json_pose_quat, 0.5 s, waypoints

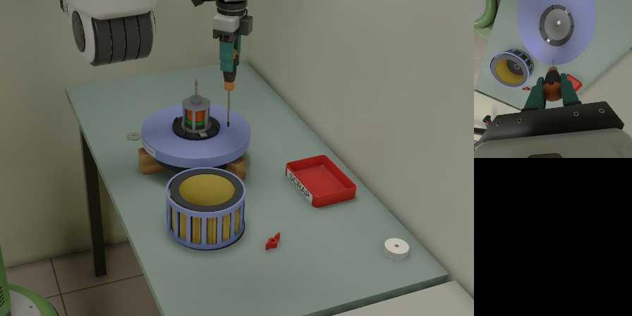R 414 447 312, 1 0 -100, 12 99 0, 30. Base. Camera 760 -981 998, -18 82 -54, 97 24 3
{"arm": {"position": [0.414, 0.447, 0.312], "rotation": [0.003, 0.062, 0.998, -0.001], "gripper": 0.030}, "base": [0.000, 0.000, 0.000]}

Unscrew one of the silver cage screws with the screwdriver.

{"arm": {"position": [0.411, 0.448, 0.303], "rotation": [0.002, 0.066, 0.998, 0.000], "gripper": 0.021}}
